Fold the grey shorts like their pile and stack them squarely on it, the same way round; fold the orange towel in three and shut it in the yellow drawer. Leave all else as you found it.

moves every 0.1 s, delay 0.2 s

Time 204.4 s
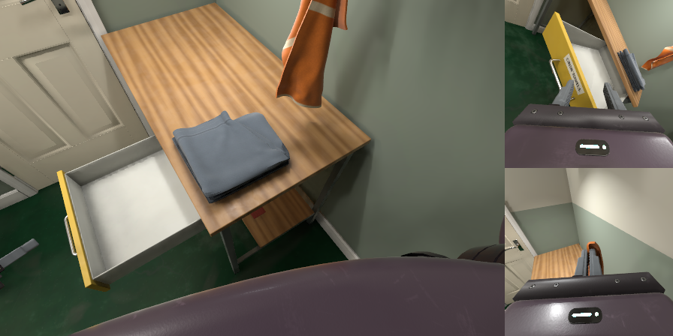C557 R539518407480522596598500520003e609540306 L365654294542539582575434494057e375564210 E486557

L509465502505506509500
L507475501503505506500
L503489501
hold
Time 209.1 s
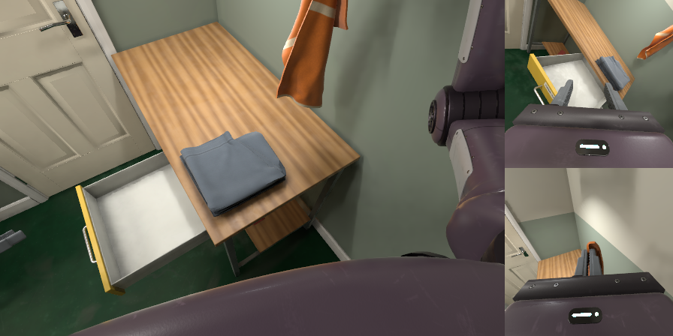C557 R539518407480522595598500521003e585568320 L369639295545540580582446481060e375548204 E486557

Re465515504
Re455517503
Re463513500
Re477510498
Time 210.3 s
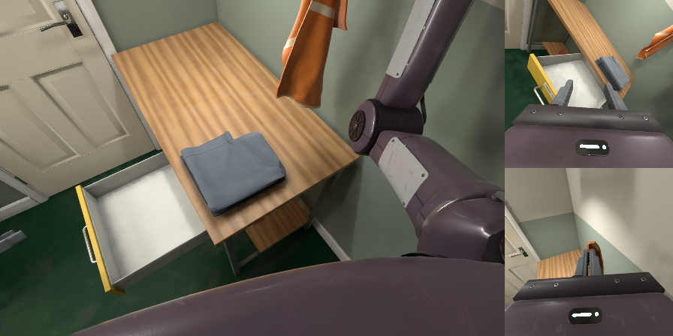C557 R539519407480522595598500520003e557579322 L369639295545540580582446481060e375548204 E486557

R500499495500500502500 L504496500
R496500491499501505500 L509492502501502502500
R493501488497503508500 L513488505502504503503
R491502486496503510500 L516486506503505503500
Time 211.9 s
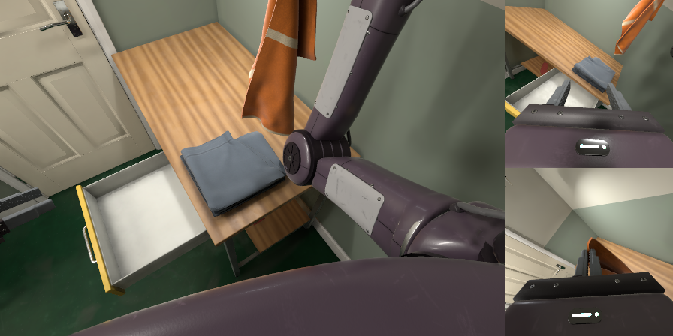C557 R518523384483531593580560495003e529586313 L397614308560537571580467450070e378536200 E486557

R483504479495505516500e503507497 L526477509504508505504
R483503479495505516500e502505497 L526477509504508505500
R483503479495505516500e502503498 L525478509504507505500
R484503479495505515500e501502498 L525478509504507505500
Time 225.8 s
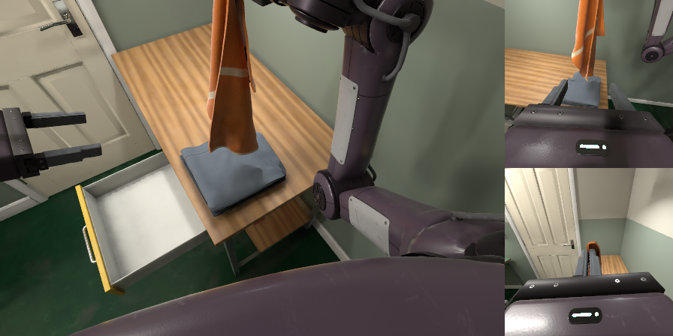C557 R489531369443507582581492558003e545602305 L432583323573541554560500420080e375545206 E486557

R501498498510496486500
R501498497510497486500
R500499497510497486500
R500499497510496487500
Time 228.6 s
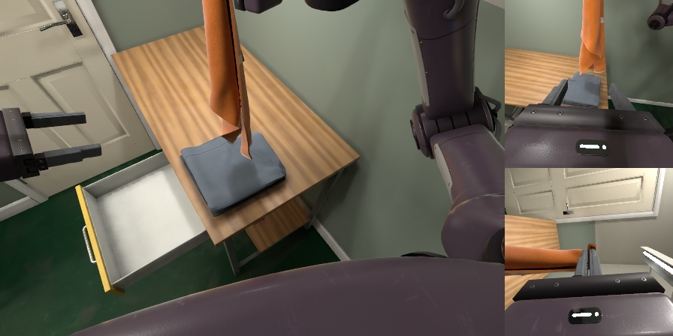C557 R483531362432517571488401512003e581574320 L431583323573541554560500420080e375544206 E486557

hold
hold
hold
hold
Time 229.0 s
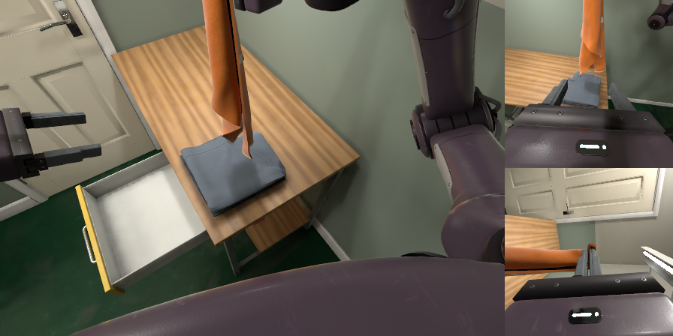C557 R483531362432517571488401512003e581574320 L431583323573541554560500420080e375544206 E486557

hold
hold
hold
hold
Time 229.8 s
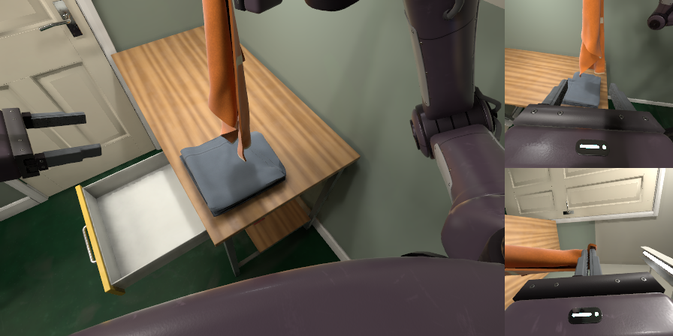C557 R483531362432517571488401512003e581574320 L431583323573541554560500420080e375544206 E486557

hold
hold
hold
hold
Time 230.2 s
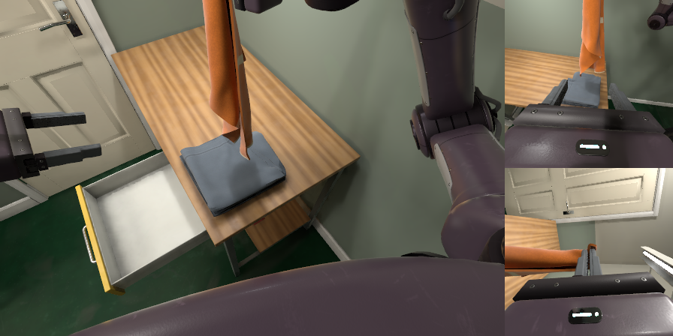C557 R483531362432517571488401512003e581574320 L432583323573541554560500420080e375544206 E486557

hold
hold
hold
hold
hold
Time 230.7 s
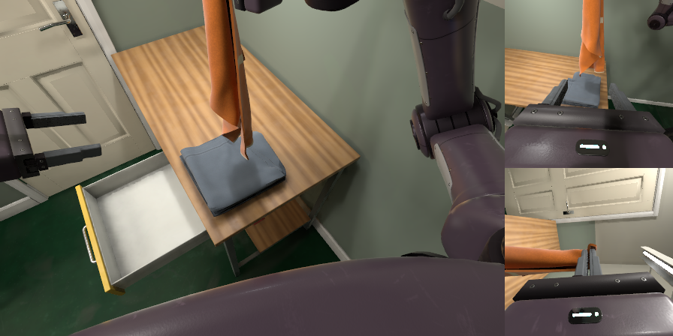C557 R483531362432517571488401512003e581574320 L432583323573541554560500420080e375544206 E486557

hold
hold
hold
hold
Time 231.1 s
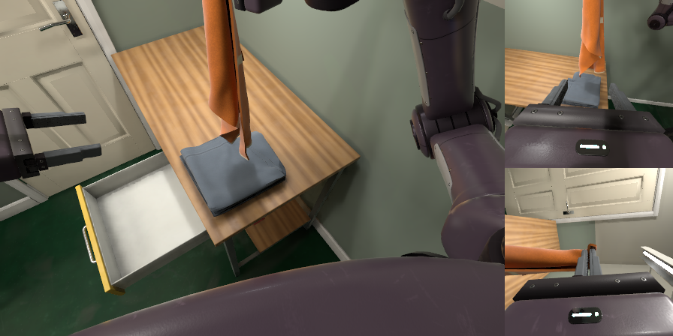C557 R483531362432517571488401512003e581574320 L431583323573541554560500420080e375544206 E486557

hold
R501499498501499499500
R502499496503496497500
R503499493505492495500
R504500492507490494500
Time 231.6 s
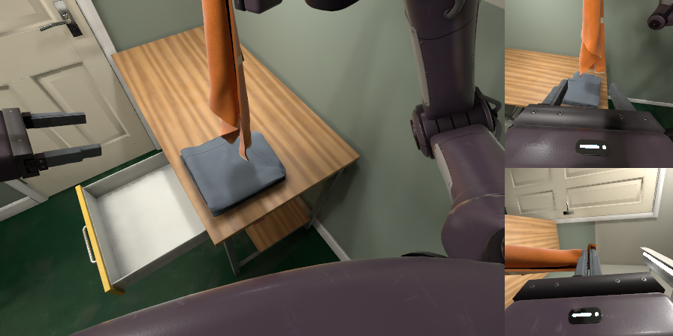C557 R483531362431517571487402512003e581574320 L431583323573541554560500420080e375544206 E486557

R504500492507490494500
R504500491507490494500
R503500491507489494500
R503500492506490493500
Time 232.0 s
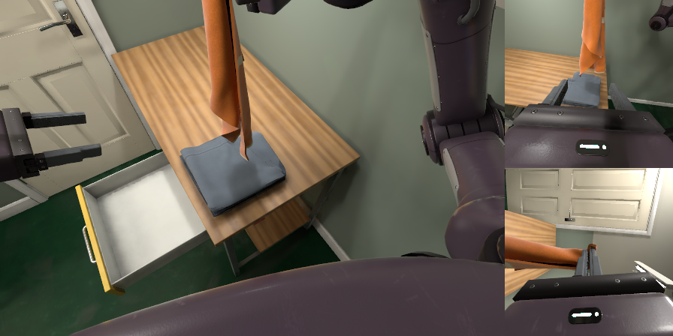C557 R484531359423517561477403499003e585575317 L431583323573541554560500420080e374544206 E486557

R503500493506490493500
R503501492507490494500
R503501492507490494500
R504500492507490494500
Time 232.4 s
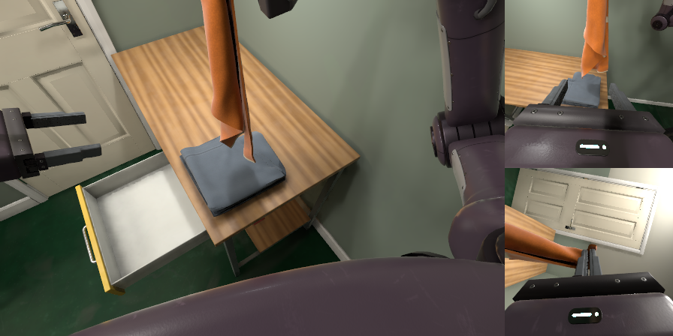C557 R485532356416520550469406485003e588575316 L431583323573541554560500420080e375544206 E486557

R503500492507490494500
R503501492506490493500e506492500
R503501492506490493500e510487499
R503501492507490494500e510488498
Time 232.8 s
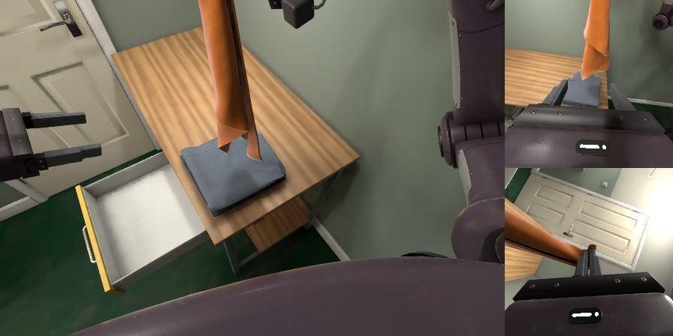C557 R485532354412523541464411472003e590575315 L431583323573541554560500420080e374545206 E486557

R503500492507490494500e510488498
R503500492507490495500e511489497
R503501492508489497500e507495497
R503501492509489498500e503499498
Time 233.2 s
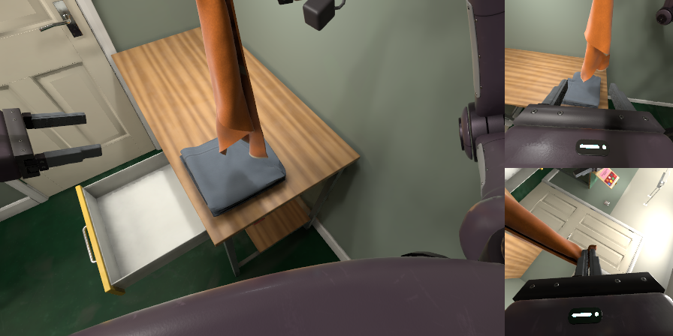C557 R486533350408529528461419456003e595569314 L431583323573541554560500420080e374545206 E486557

R502500492509489498500
R502500492509489497500
R502501492509489497500
R501501491508489498500
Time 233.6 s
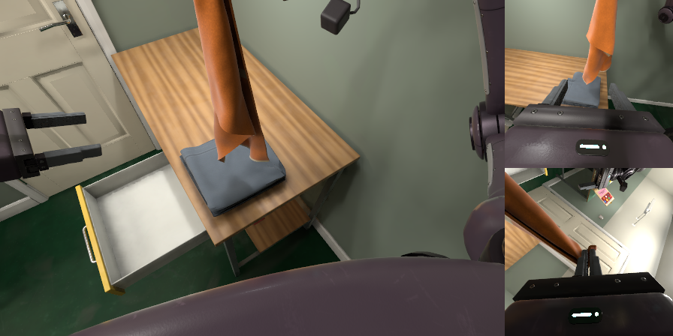C557 R487534347406529516467428439003e597567313 L431583323573541554560500420080e374545206 E486557

R501500491508489498500
R501500491509489498500
R501501491509489497500
R502501491509489497500e500489503
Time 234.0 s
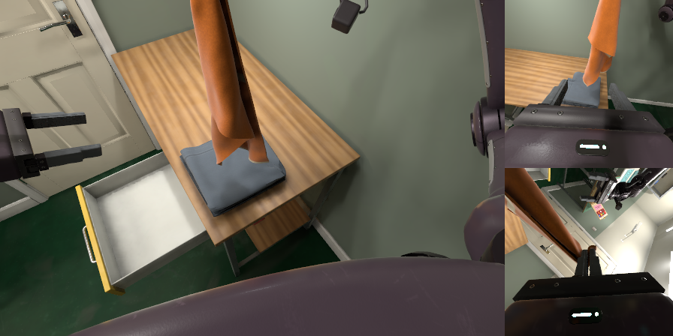C557 R487534344405532504476438425003e597566314 L431583323573541554560500420080e374545206 E486557

R501501491508489498500e503487501
R501500492508489498500e501486502
R501500492509489498500e500485503
R501501492509489497500e499484503
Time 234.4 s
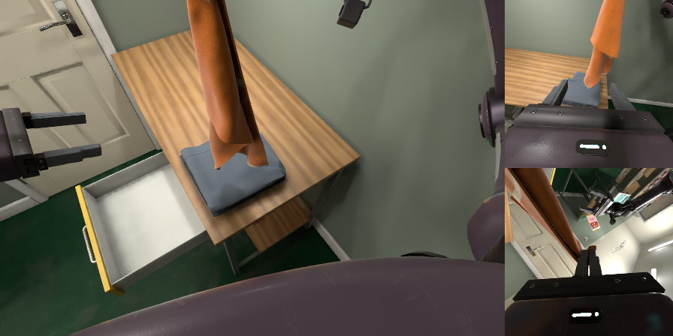C557 R487535341407535492488449415003e597562314 L431583323573541554560500420080e374545206 E486557

R501501492508490498500e499486503
R501500494505493499500e497493502
R502500497
hold
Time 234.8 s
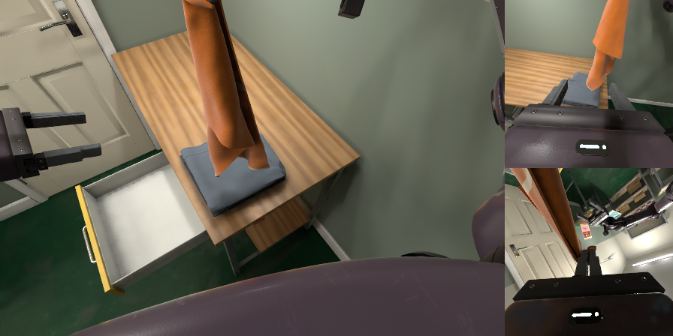C557 R487536338410540483500460408003e598555315 L431583323573541554560500420080e374544206 E486557

hold
hold
hold
hold
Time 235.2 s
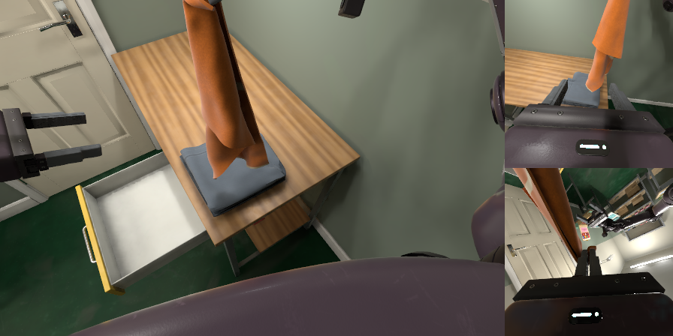C557 R487536338410540482501461408003e597555315 L431583323573541554560500420080e374544206 E486557

hold
hold
hold
hold
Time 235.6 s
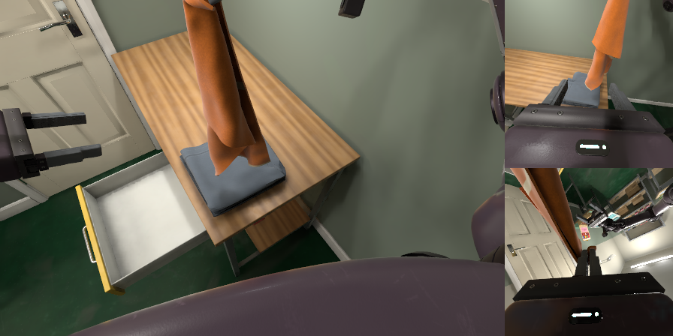C557 R487536338410540482501461408003e597555315 L431583323573541554560500420080e374544206 E486557

hold
hold
hold
hold
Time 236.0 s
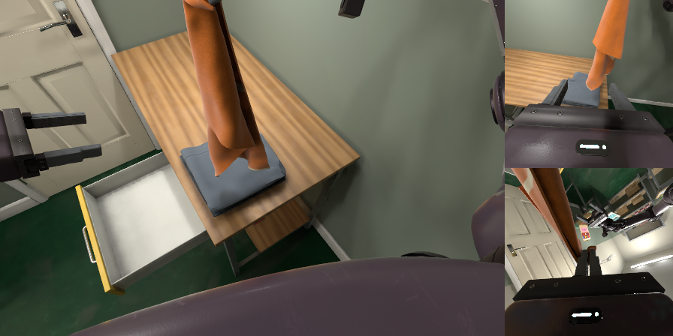C557 R487536338410540482501461408003e597555315 L431583323573541554560500420080e374544206 E486557

hold
hold
hold
hold
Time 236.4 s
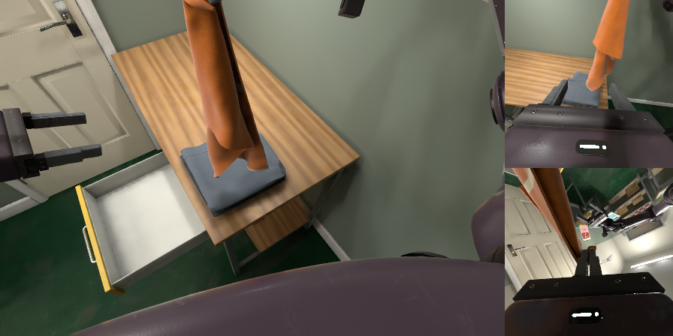C557 R487536338410540482501461408003e597555315 L431583323573541554560500420080e374544206 E486557

hold
hold
hold
hold
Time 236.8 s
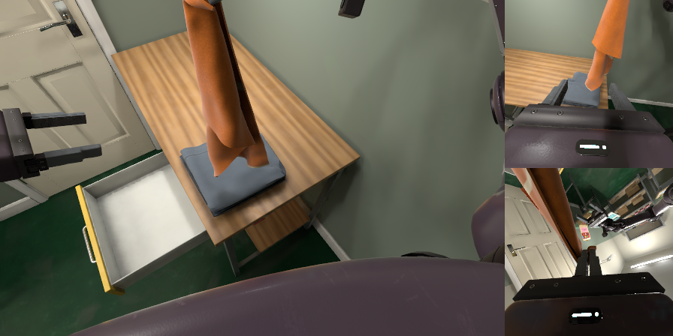C557 R487536338410540482501461408003e597555315 L431583323573541554560500420080e374544206 E486557

hold
R501501498503497498500e499490503
R501502497505495496500e499482502
R501502496505494495500e498478502 Le500504502
R501502496505493494500e497477503
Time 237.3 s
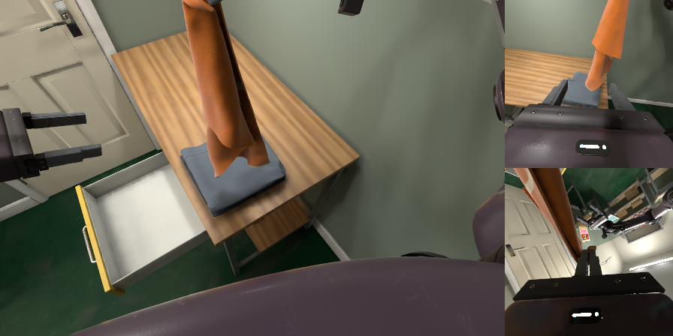C557 R487536337411542481502462407003e597553316 L431583323573541554560500420080e374544206 E486557

R501502497506493495500e495479502
R500501497506494495500e496478501
R501503496505494495500e496479500
R502502497506493495500e495478500
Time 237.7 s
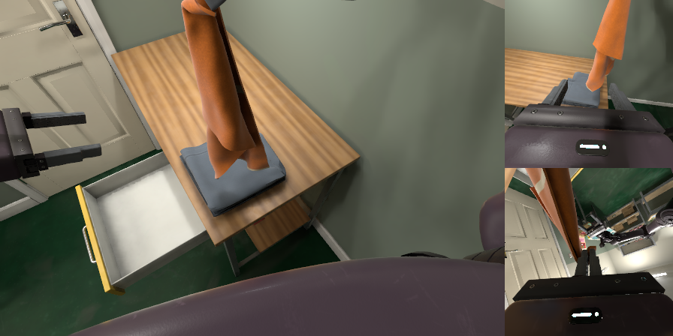C557 R487537337418552476510471405003e597544316 L431583323573541554560500420080e374545206 E486557

R502502497506493495500
R502502497505494494500e493478499
R502503497505494494500e494476497
R503502497506494495500e493478497
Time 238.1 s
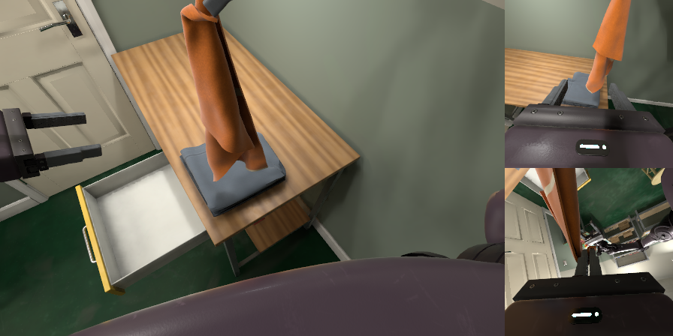C557 R487539336425560472517477404003e594535316 L431583323573541554560500420080e374545206 E486557

R503502497506493496500
R503502498505493496500e491481498
R503502498505494496500
R503501498505494496500
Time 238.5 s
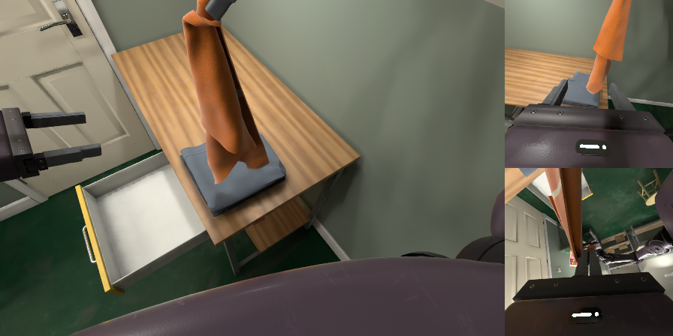C557 R488540335432567471524483404003e592525315 L432583323573540554560500420080e375545206 E486557

R503502497505493496500e490483497
R503502497505493497500
R503502497505494497500e491483496
R503502498504494496500
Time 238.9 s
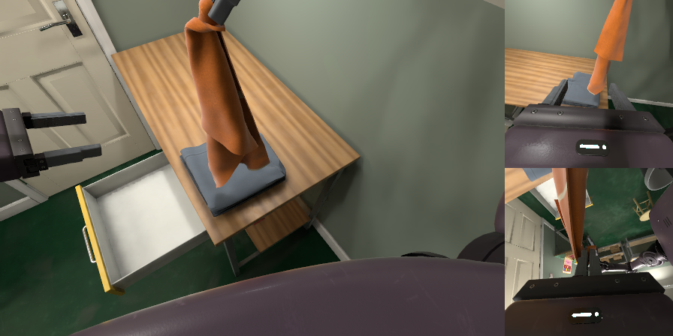C557 R489541335440574470534489407003e589518313 L432583323573541554560500420080e375545206 E486557

R503501498505493496500e488482495
R504502497505493496500
R504502497505494496500e490484494
R504502497505494496500e490484493
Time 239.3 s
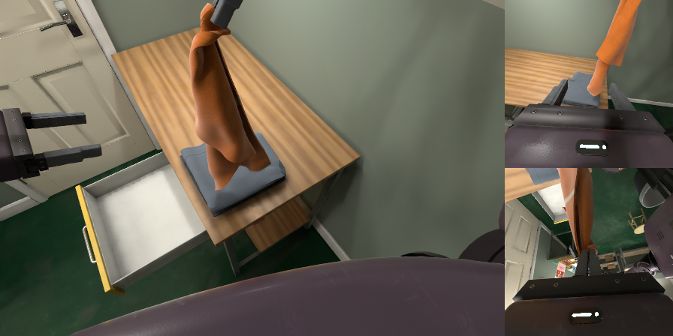C557 R490542334447579470543494410003e585511311 L432583323573541554560500420080e375545206 E486557

R504502497505493497500e489484493
R504501497504494497500e489486493
R503500498503496498500e492491496
R502500499
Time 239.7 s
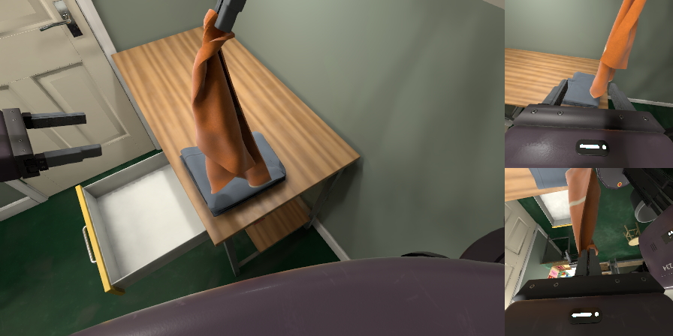C557 R491543334455584471551497414003e582504308 L432583323573540554560500420080e375545206 E486557

R502500499500500500500
hold
hold
hold
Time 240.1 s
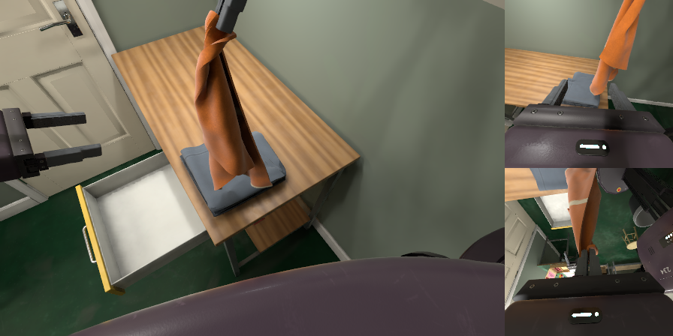C557 R491543334457585471553498415003e581502306 L432583323573541554560500420080e375545206 E486557

hold
hold
hold
hold
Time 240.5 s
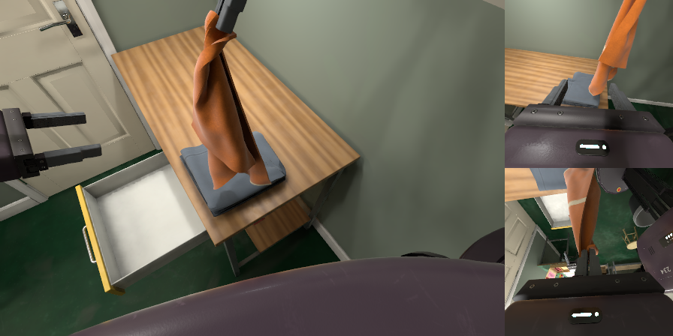C557 R491543334457585471553498415003e581502306 L432583323573540554560500420080e375545206 E486557

hold
hold
hold
hold
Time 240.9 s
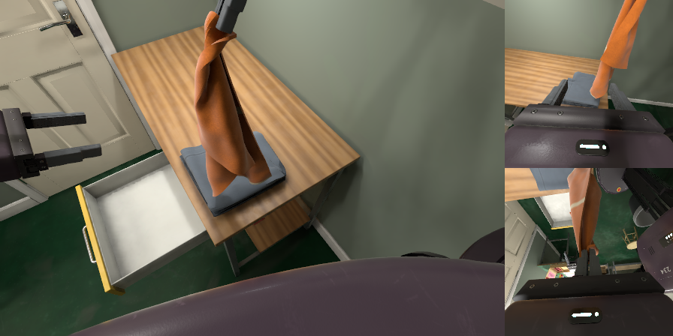C557 R491543334457585471553498415003e581502306 L432583323573541554560500420080e375545206 E486557

hold
hold
hold
hold
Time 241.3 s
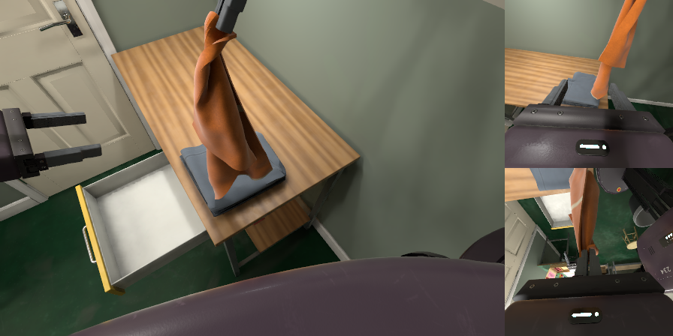C557 R491543334457585471553498415003e581502306 L432583323573540554560500420080e375545206 E486557

hold
hold
hold
hold
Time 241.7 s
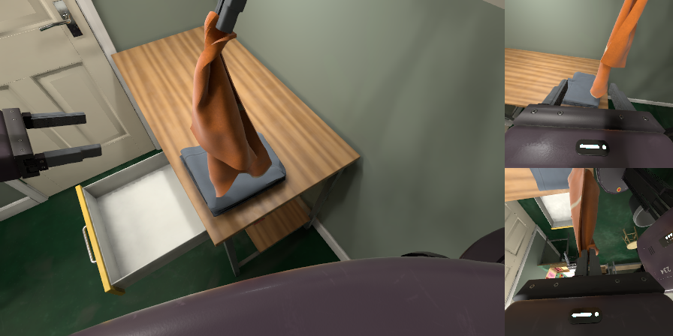C557 R491543334457585471553498415003e581502306 L432583323573541554560500420080e375545206 E486557

hold
hold
hold
hold
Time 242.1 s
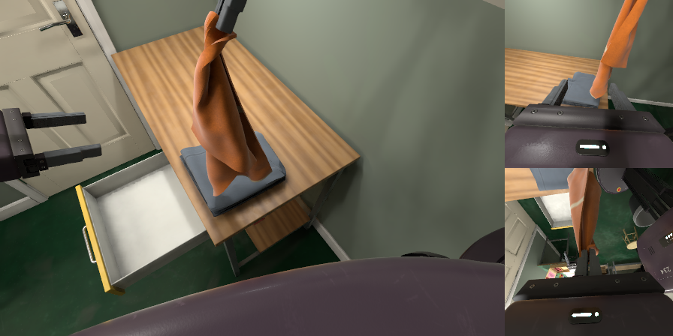C557 R491543334457585471553498415003e581502306 L432583323573541554560500420080e375545206 E486557

hold
hold
hold
hold
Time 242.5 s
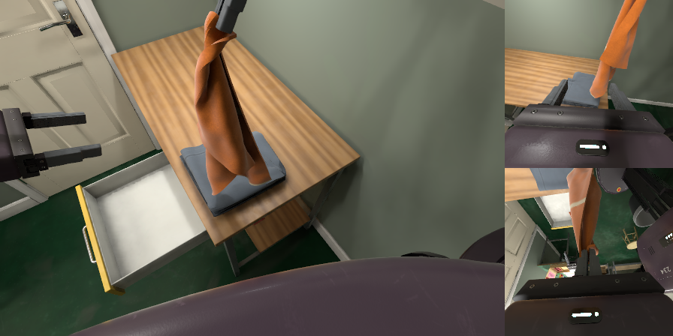C557 R491543334457585471553498415003e581502306 L432583323573541554560500420080e375545206 E486557

hold
hold
hold
hold
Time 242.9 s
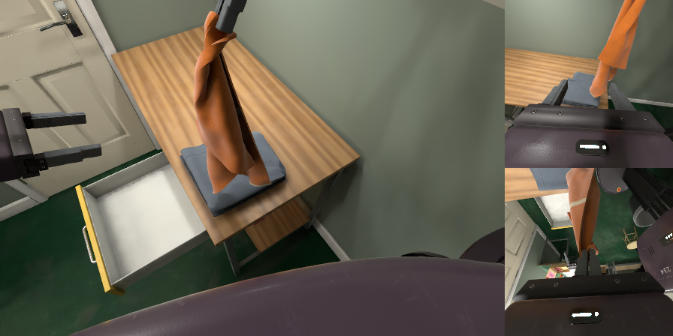C557 R491543334457585471553498415003e581502306 L432583323573541554560500420080e375545206 E486557

hold
hold
hold
hold
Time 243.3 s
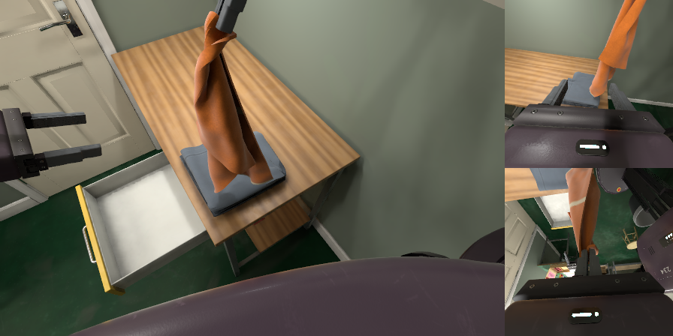C557 R491543334457585471553498415003e581502306 L432583323573541554560500420080e375545206 E486557

hold
hold
hold
hold
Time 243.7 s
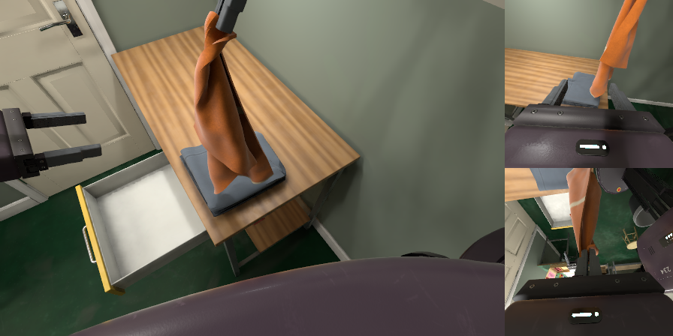C557 R491543334457585471553498415003e581502306 L432583323573541554560500420080e375545206 E486557

hold
hold
hold
hold
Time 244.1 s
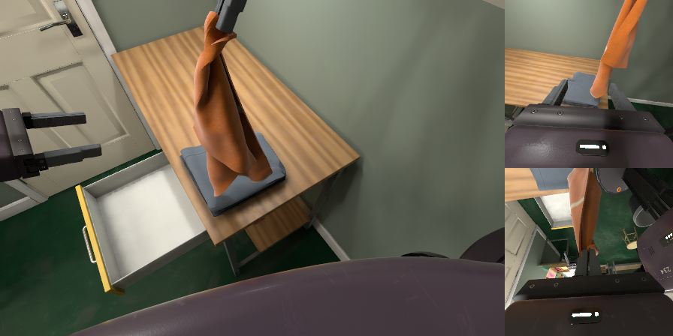C557 R491543334457585471553498415003e581502306 L432583323573541554560500420080e375545206 E486557

hold
hold
hold
hold
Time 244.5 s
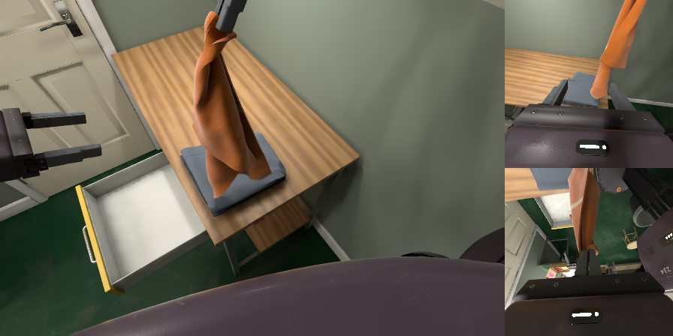C557 R491543334457585471553498415003e581502306 L432583323573541554560500420080e375545206 E486557

hold
hold
hold
hold
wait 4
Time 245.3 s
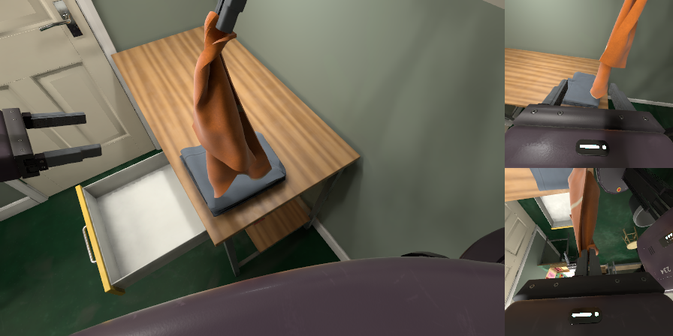C557 R491543334457585471553498415003e581502306 L432583323573541554560500420080e375545206 E486557

hold
hold
hold
hold
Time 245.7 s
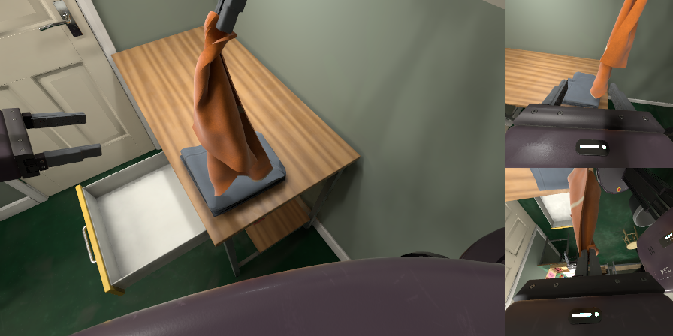C557 R491543334457585471553498415003e581502306 L432583323573541554560500420080e375545206 E486557

hold
hold
hold
hold
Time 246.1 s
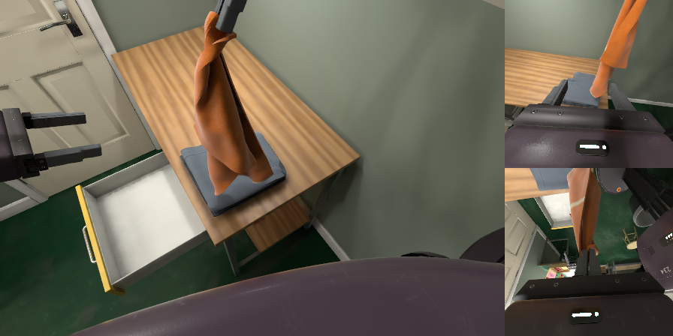C557 R491543334457585471553498415003e581502306 L432583323573541554560500420080e375545206 E486557

hold
hold
hold
hold
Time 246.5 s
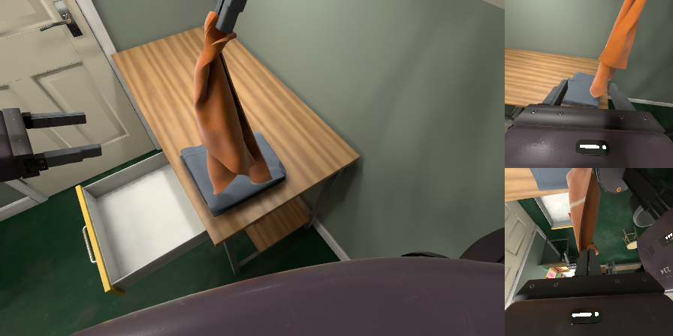C557 R491543334457585471553498415003e581502306 L432583323573541554560500420080e375545206 E486557

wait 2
B500502499
B499506495
B498511491
R499499498 B498516488
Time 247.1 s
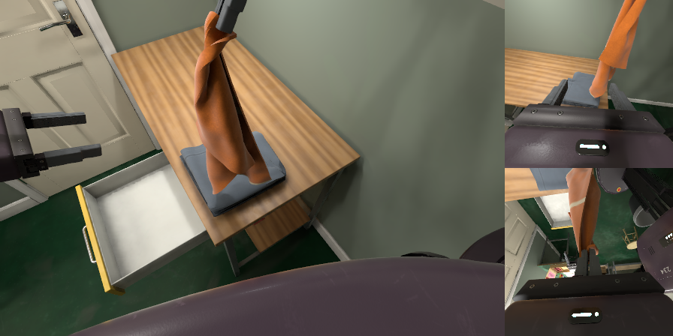C557 R491543334457585471553498415003e580502306 L431583323573541554560500420080e374545206 E486557

B498520484
B497525480
B496529476
B496533473
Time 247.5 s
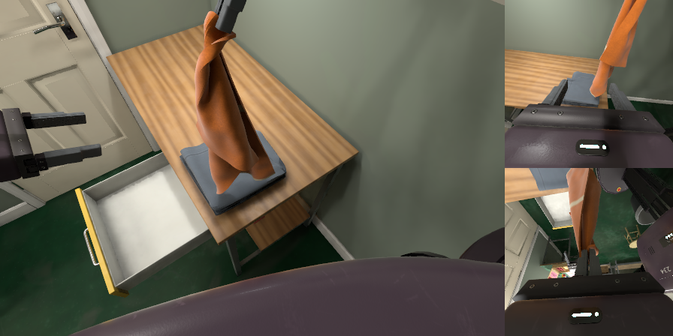C557 R491543334457585471553498415003e579502305 L431583323573541554560500420080e372545206 E486557

B496537470
B496541467
B495545465
B495548462
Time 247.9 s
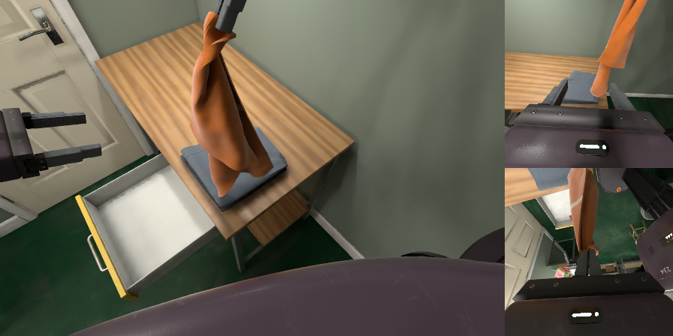C557 R491543334457585471553498415003e580502306 L431583323573541554560500420080e374545206 E486557

B495551459
B495553457
B494555456
B494557454
